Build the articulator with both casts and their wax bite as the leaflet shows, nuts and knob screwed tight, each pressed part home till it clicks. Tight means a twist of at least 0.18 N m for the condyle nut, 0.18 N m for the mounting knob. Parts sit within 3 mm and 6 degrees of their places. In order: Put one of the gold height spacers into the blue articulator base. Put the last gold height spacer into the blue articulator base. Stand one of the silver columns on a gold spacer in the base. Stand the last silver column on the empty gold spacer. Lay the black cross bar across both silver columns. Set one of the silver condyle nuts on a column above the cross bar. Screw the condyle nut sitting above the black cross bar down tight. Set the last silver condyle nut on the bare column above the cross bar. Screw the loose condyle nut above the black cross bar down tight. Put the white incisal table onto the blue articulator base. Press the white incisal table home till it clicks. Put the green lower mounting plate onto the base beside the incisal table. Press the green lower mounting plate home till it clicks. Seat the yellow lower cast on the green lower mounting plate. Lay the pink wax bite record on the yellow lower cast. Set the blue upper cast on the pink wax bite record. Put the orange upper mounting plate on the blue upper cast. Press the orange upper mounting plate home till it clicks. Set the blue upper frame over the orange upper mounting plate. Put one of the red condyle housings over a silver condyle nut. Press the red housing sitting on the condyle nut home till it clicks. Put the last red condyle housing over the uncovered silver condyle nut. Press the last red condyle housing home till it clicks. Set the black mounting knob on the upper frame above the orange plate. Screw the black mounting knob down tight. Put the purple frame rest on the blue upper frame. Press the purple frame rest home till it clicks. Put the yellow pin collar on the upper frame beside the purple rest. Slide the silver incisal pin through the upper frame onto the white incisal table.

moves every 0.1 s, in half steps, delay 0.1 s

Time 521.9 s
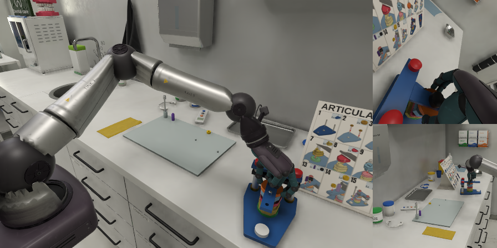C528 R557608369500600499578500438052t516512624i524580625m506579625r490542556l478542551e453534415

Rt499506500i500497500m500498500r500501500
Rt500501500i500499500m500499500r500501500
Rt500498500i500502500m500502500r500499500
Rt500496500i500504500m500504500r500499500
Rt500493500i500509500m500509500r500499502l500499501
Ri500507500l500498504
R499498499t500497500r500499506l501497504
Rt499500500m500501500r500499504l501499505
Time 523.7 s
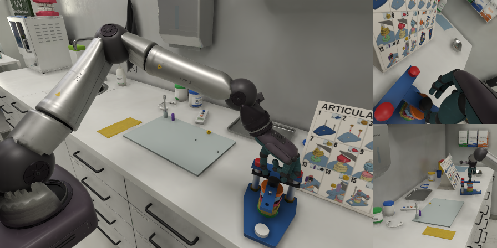C528 R558597369500600499592500461024t515525625i524564626m506564626r490540566l479539559e452517404

R497498497503404500500t500501499m500498499
R499494499501390499500t500506498i499496498m500496498r500500499l500500499e541394311
R500492500502380496500t500502500i500498500m500499500r500500501l501500500
R501492501502370496500t500508499i499497499m500497499r500500499l500500499
R501494501502360496500t501510498i499496499m500496499r500500497l500500497e573500374
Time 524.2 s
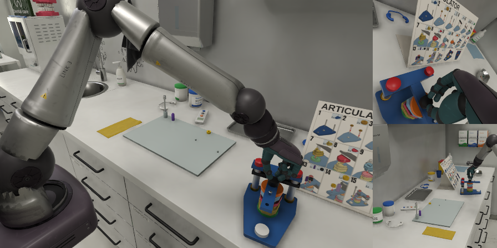C528 R557598369498600499597502525009t515534624i524557625m506558625r490540566l479539559e460499371

R501496499503352497500t500499500i500501500m500500501r499500500l500499500
R500498497503360497500t500497501m500502501l500500501
R499500496504400499500r500500502
Rr500500501l500500501
hold
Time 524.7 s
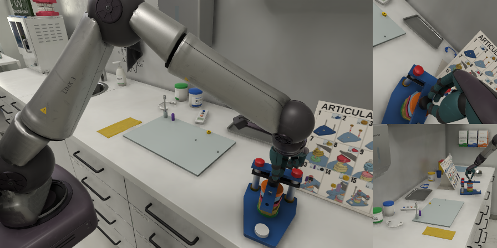C528 R558597369501600499545500589007t515535624i523558625m506558625r490540565l478539559e473504357

R494500500t500501500
Rt500505498i500498499m500498499r500500499l501500499
Rt500501500i500501500m499500500r500500501l501500500
Rt500505499i500498500m500498500r500500499l500500499
Rt501508498i499496499m500496499r500500497l500500498
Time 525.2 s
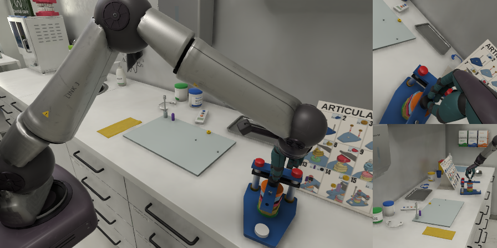C528 R558597369500600500540500592005t515538623i523557625m506558625r490540566l479539559e474504357

Rt501512496i499494498m500494497r500500497l501500497
R499502499t500496501i500501500m500501500r500500501l500500501
R497512500t500497501i500501501m500501501r500500501l500500501
R497518500500512500500r500501500l500501500
R497516500500552500500t500505498i500497499m500497499r500501498l501501498
